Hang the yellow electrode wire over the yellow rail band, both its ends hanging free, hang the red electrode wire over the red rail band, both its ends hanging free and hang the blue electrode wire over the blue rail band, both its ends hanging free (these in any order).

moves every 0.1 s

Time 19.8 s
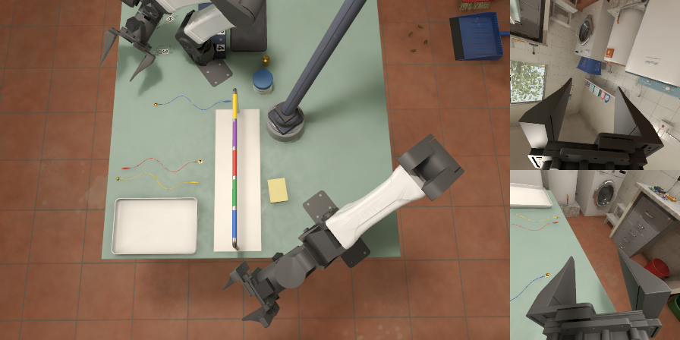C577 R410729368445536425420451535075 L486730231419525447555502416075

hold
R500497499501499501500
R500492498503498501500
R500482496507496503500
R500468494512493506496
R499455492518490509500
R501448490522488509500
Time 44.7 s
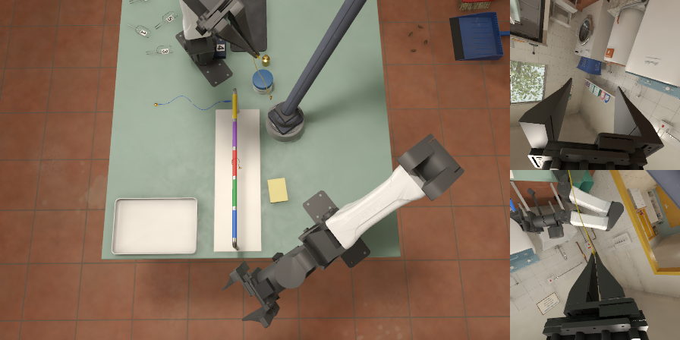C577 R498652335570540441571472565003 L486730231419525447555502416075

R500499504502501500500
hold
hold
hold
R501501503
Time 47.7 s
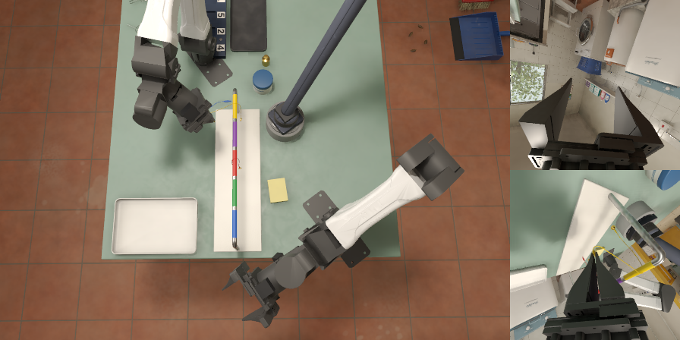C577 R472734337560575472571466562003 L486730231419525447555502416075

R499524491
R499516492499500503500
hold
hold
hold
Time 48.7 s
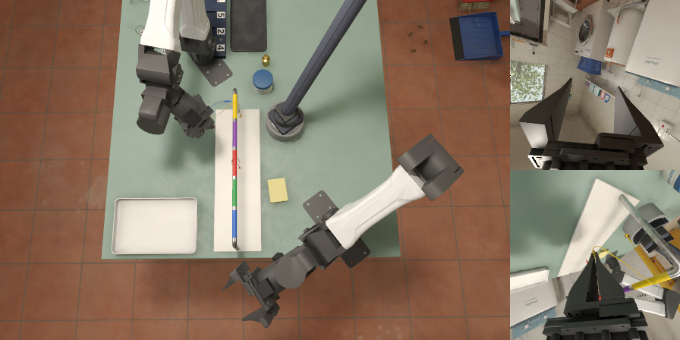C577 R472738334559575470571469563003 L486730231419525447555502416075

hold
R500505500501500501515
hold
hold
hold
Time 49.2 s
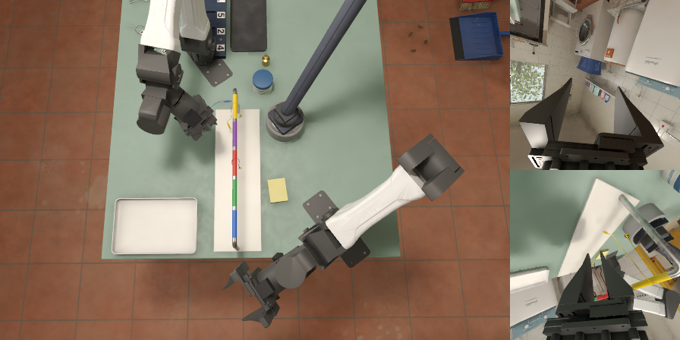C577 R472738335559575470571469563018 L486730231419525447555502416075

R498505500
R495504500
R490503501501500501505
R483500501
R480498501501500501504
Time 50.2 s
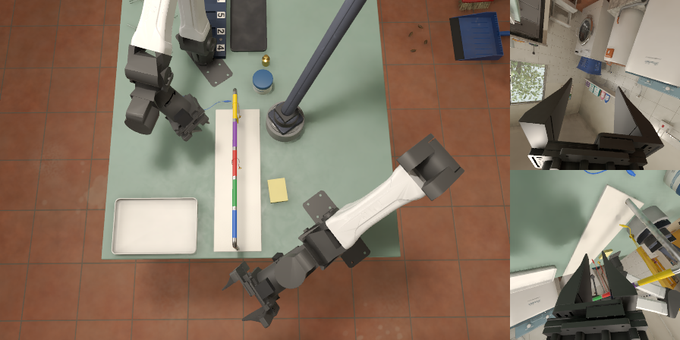C577 R466738335557576471572470562024 L486730231419525447555502416075

hold
hold
hold
hold
hold
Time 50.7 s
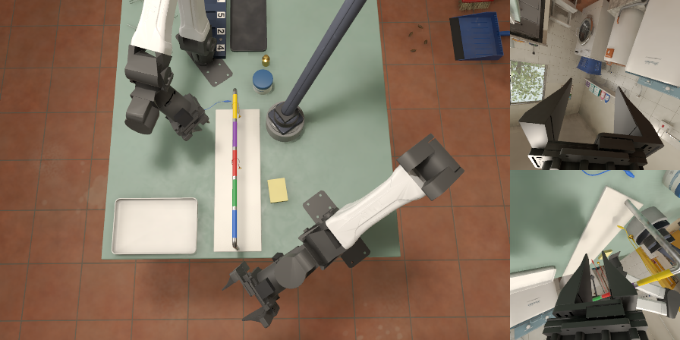C577 R466738335558576471572470562024 L486730231419525447555502416075

hold
hold
R498496498499498500500 L503494499501501498500
R499494499498496500500 L507486499501503496500
R501490501495490501500 L514471498503506491500
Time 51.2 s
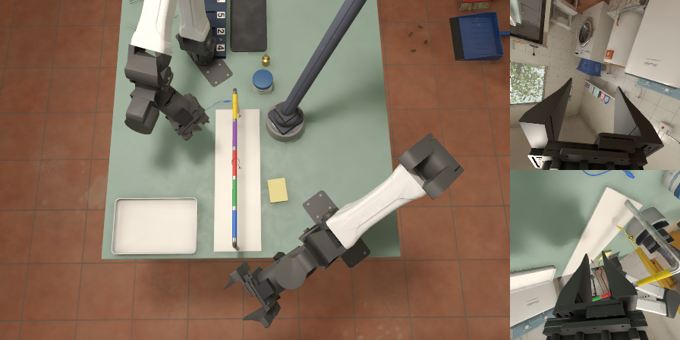C577 R466737335558576471571470564024 L487730230419527448555502416075

R502486503492485503500 L520452497504510487500
R504482505489480504500 L526441499506514482500
R506479507487475505500 L532442505509518477500
R508476510485473505500 L537456513513521472500
R511475513484470505500 L539473518516523469500
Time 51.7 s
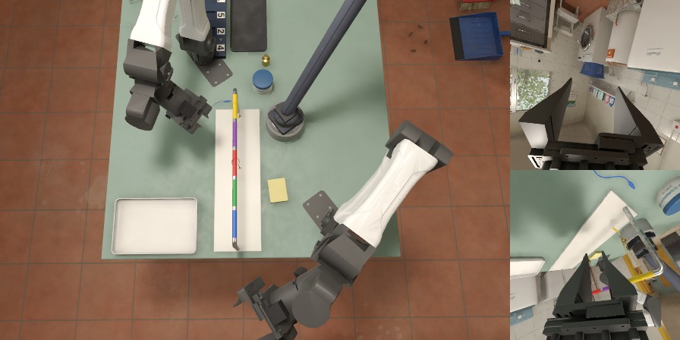C577 R467733337559577475558481579024 L494703222420538453548494413075

R512476517484469505500 L541495521518524468500
R512478520484469505500 L540512523519524469500
R514480523484469506500 L538525523518523472500
R515482525484469506500 L533530523516521477500
R517485527484469506500 L526526520512517483500
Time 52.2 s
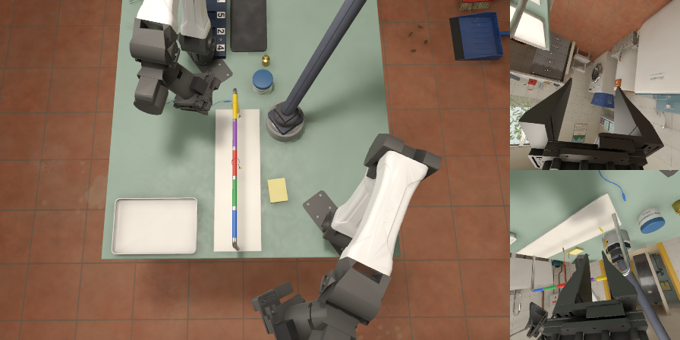C577 R470727343561577481530499595024 L506705224430568477529497404075

R517489530485469506500 L519518516507514488500
R516493533486470507500 L511509511
R516500536488470507500 L506502507501507497500
R515516538489471507500 L503498503
R513534537490473507500
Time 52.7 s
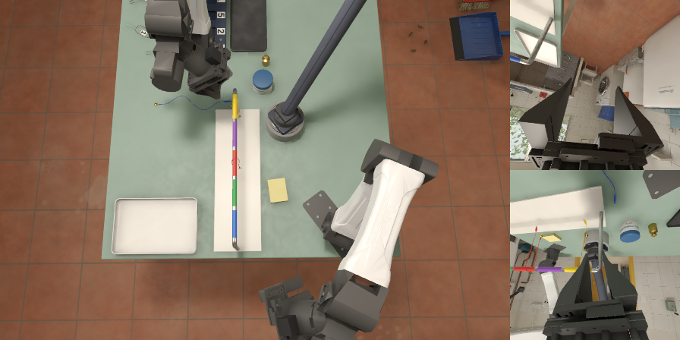C577 R477725352562578486498519598024 L510710227435575487520500402075

R510551533493478507500
R506560524494483506500
R503559510
R500553497492493503500
R499542490
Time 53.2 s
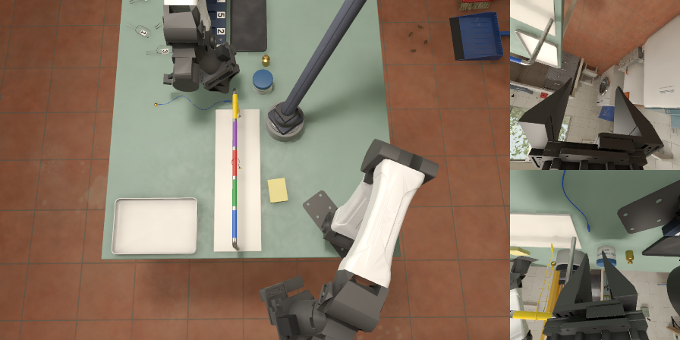C577 R479745363560580497482517597024 L510710227435575487520500402075

R499530487
R499518486492497502500
R499511488
R499507491
hold
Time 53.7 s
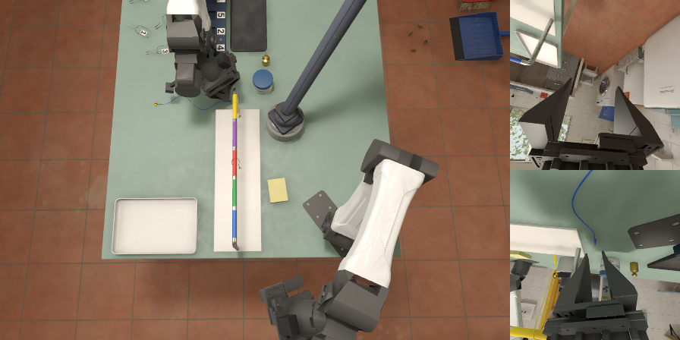C577 R479750360560580492481523595024 L510710227435575487520500402075

hold
hold
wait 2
R500510502
R500514502501499502500
R500517503
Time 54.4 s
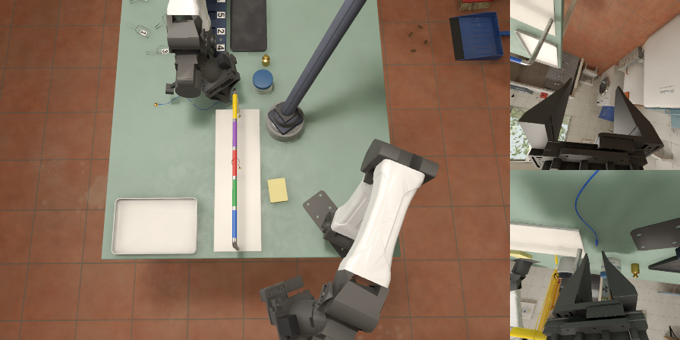C577 R479751360560580492481524595024 L510710227435575487520500402075

R499516502
R499512500
R499509499500501501500
hold
R499505499
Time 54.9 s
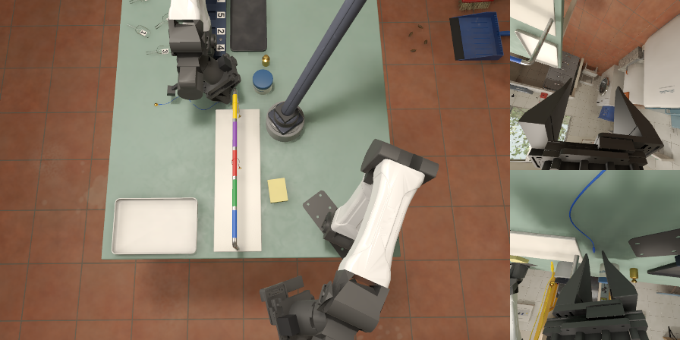C577 R480754360560580493480523595024 L510710227435575487520500402075

hold
hold
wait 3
R499498501500501501476
R499491501
R499478500500502501500
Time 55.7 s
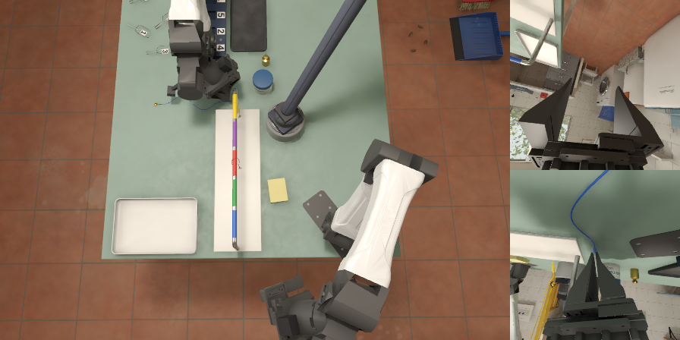C577 R480754360560580492481524595000 L510710227435575487520500402075

R497464499499504501500
R493452496499508500500
R487447496499513500500
R480450497502520499500
R475454499503525498500
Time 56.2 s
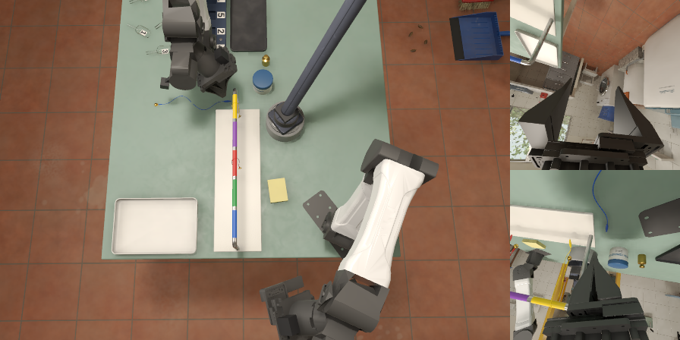C577 R477739356559579482489530595000 L510710227435575487520500402075

R473457498504528497500
R473457497503529497500
R474456496503529496500
R475455495502529496500
R476455493502529495500
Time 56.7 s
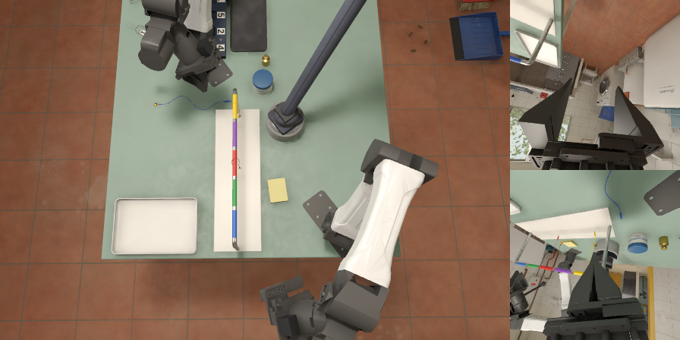C577 R466724352551578463520531593000 L510710227435575487520500402075

R477456489502529495500
R482458476502529495500
R488461462503529495500
R494466446502526496500
R500470431500523498500
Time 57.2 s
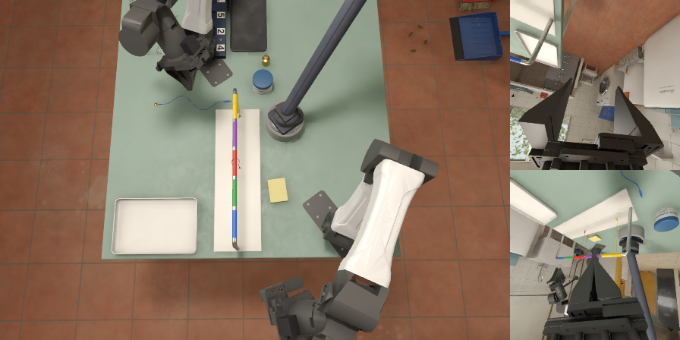C577 R461710344542577452547528584000 L510710227435575487520500402075

R503473422498521499500
R505476418498520499500
R506475416496519500500
R507474416495518500500
R509474416495517500500
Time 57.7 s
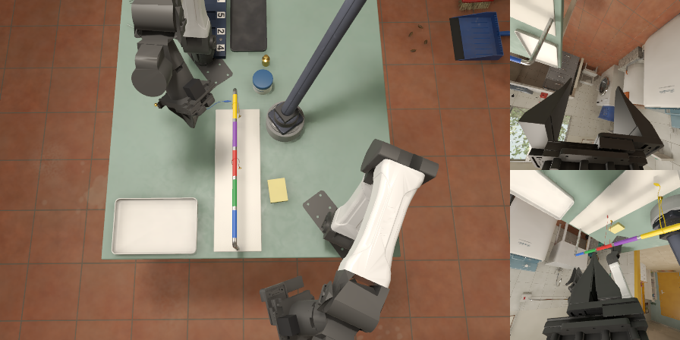C577 R465703319535577447560526576000 L510710227435575487520500402075

R510475417495516500500
R511476418496515500500
R512478421496514500500
R512480427497513500500
R511483434499512500500
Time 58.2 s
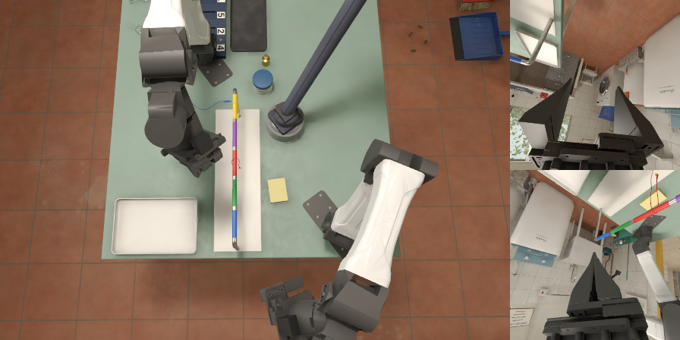C577 R469694290527574438569529566000 L510710227435575487520500402075

R510488445501511500500
R509493455503509500500
R508500468505508500500
R507504478
R506509490507505500500
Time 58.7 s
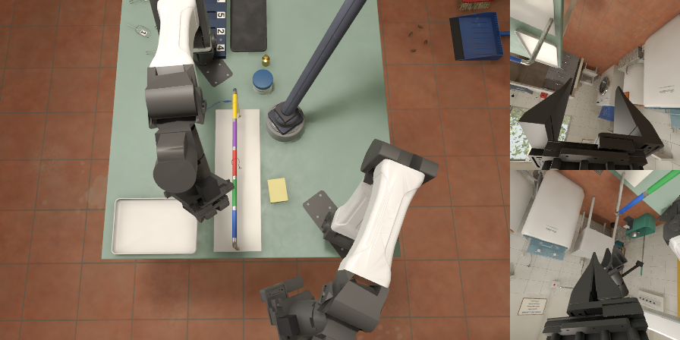C577 R473686269522569431575533557000 L510710227435575487520500402075

R504513500508504500500
hold
hold
hold
hold
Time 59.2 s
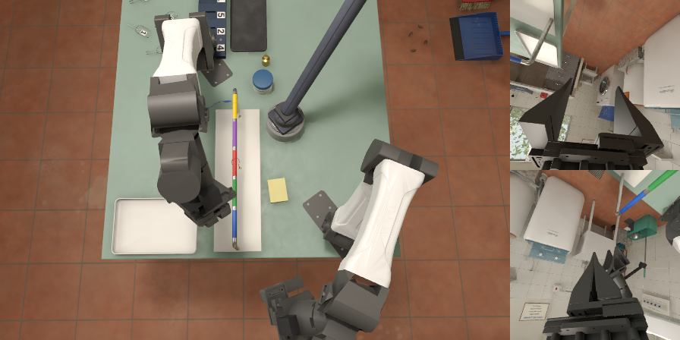C577 R473687269520572434577530556000 L510710227435575487520500402075

R501511506504503500500
R499515513505504499510
R493522527506508497507
R487519541504512495500
R482509551499517494505
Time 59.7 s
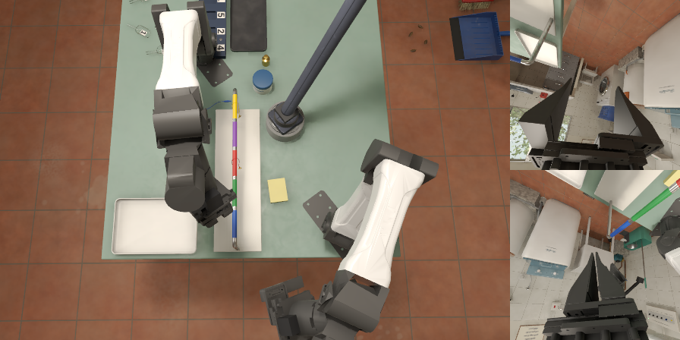C577 R472700276518581445579521558004 L510710227435575487520500402075

R479505555496521493507
R476510555496524492500
R476520556499527492503
R480528556502528491500
R485532556505530490503
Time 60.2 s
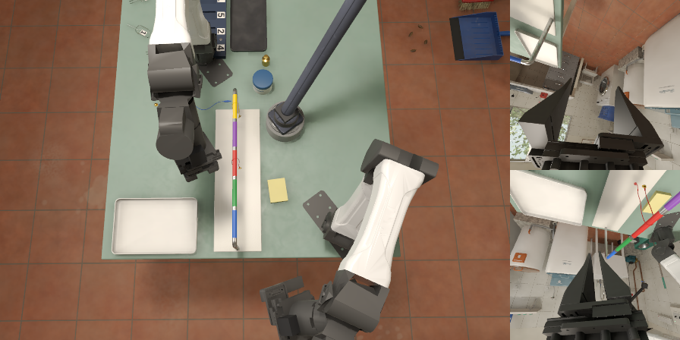C577 R465707300512583445591513539014 L510710227435575487520500402075

R490530554506530490500
R494527550506531490500
R497524547506532490500
R499523544507532490503
R501521541508533490500
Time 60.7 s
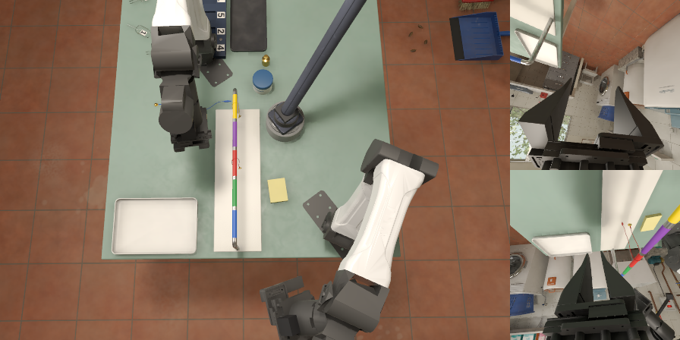C577 R464719320505588453599500511020 L510710227435575487520500402075

R503520537508533489500
R505519535510533489500
R507519535511533489500
R508518534513533489500
R509518534513533489500
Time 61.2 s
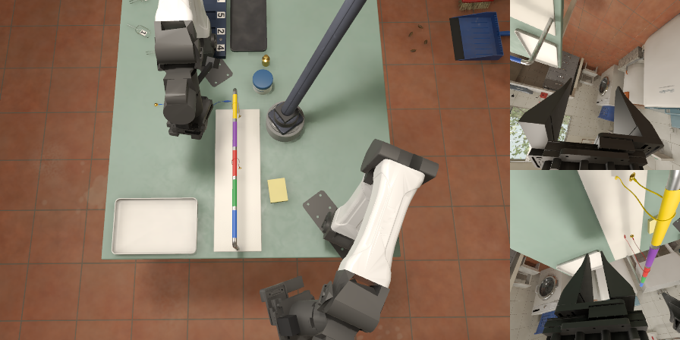C577 R466725330502592461597489479020 L510710227435575487520500402075

R511517534514533490500
R512516535514532490503
R512516535514532490500
R512515534514532489500
R513516534514532489500
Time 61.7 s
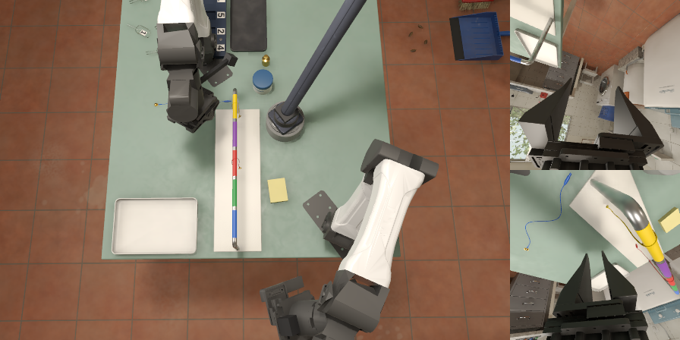C577 R469731340502596474583484447023 L510710227435575487520500402075

R514516533514532488500
R516516533514531488500
R516516533513531488500
R516515532513532488500
R515515532513532487500
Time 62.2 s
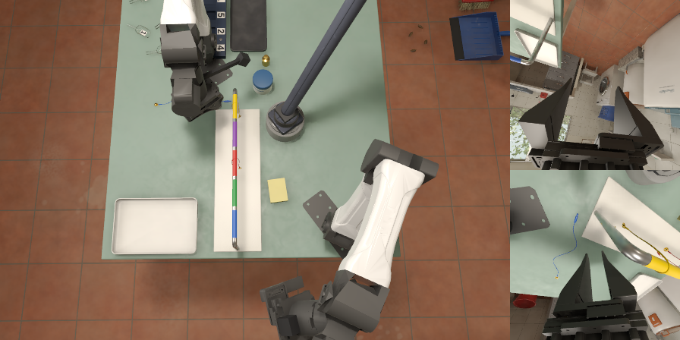C577 R474737350506599486561485422023 L510710227435575487520500402075

R515517530513532488500
R514522528513530488500
R513530522511524490500
R510536515508518492500
R508534505
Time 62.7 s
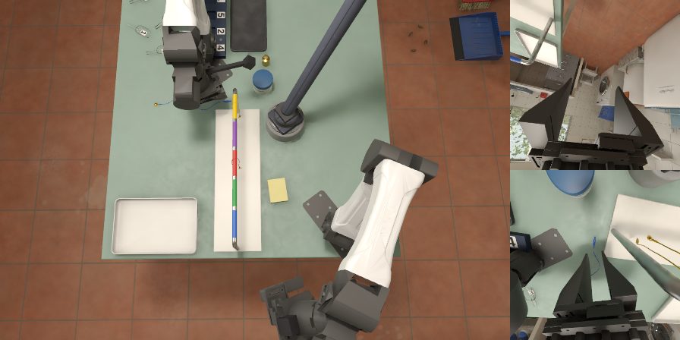C577 R477746361514599499535494407023 L510710227435575487520500402075

R505527496
R503518491497506497500
R502511489
R501507491
R501505494
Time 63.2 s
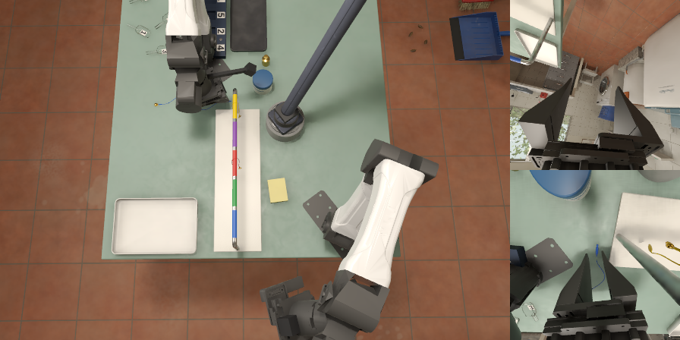C577 R478752360516599498530493405023 L510710227435575487520500402075

hold
hold
hold
R501506499500502497500
R501508499500501496500
R501511500500500495500
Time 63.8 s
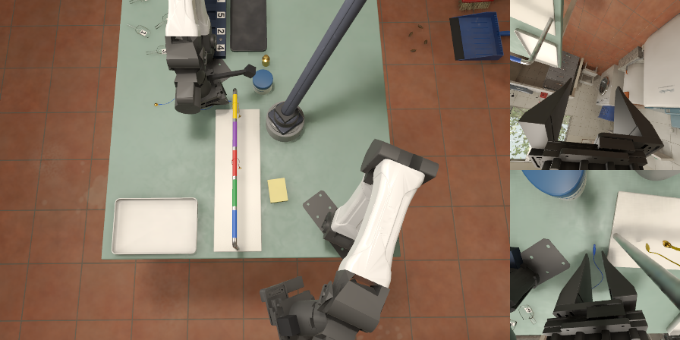C577 R478753360517599497529492405023 L510709227435575487520500402075

R501513500500499495500
R502514500499498495500
R502513499
R502512499
R502511498
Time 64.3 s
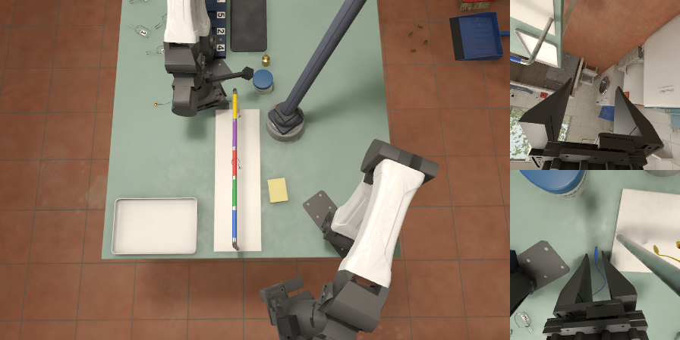C577 R478756360520598498529492405023 L510709227435575487520500402075

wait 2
R502513498
R502515498
R502517498
R502518498498500499477
R501518498
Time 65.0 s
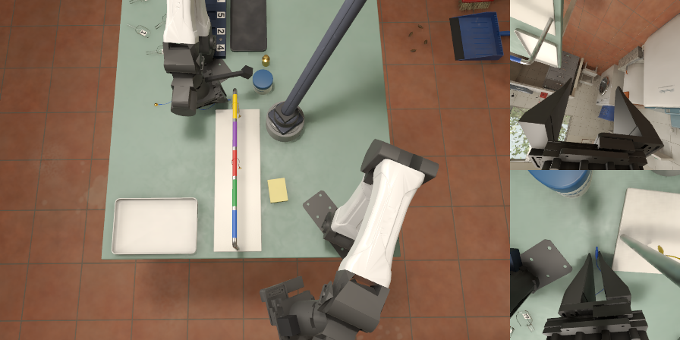C577 R477757363520598502530496405004 L510709227435575487520500402075

hold
hold
hold
R502517489
hold
hold
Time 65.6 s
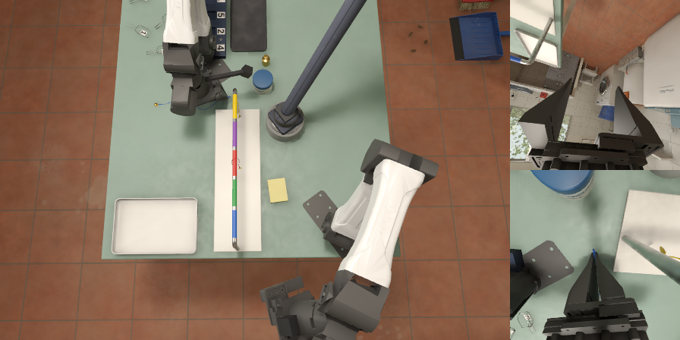C577 R478757362521598501530495405003 L510709227435575487520500402075

R500511489
R499503489495500502500
R498491489495499504500
R497477488496498506500
R492463482496497510500
R486449476496496512500
R477443472496494515500
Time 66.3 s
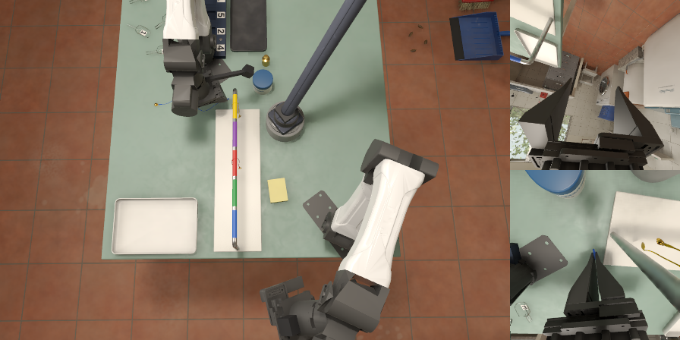C577 R477749357517599496533491406003 L510709227435575487520500402075

R470444472498492518500
R464447473501490520500
R460450471502488522500
R459450468501486523500
R461449465500485523500
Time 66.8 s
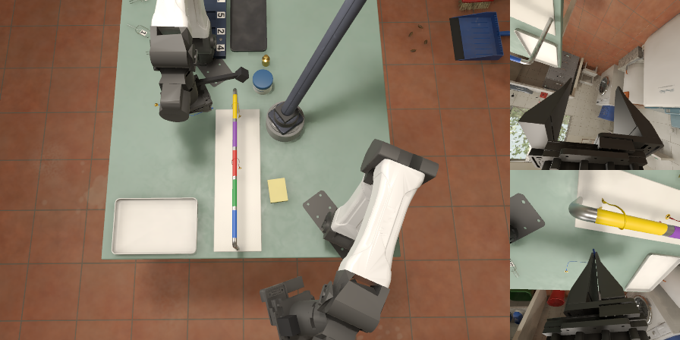C577 R468729341498599488542490410003 L510709227435575487520500402075

R465450461499484524500
R471454458498482524500
R482461456498481524500
R493467454497479523500
R503473452497477522500
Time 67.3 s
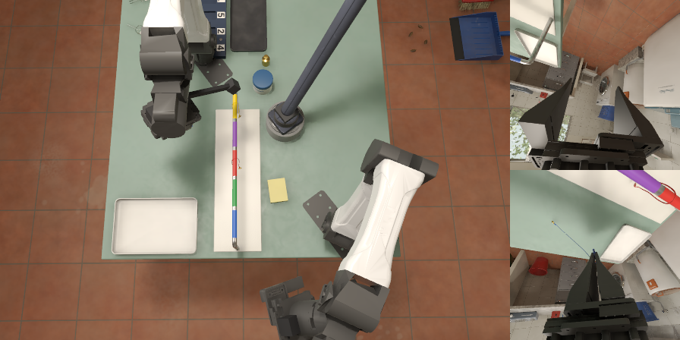C577 R460712323477595477559495420003 L510709227435575487520500402075

R509477449495477521500
R511479446494477521500
R512480445493478521500
R512479442492478521500
R512478440491478521500
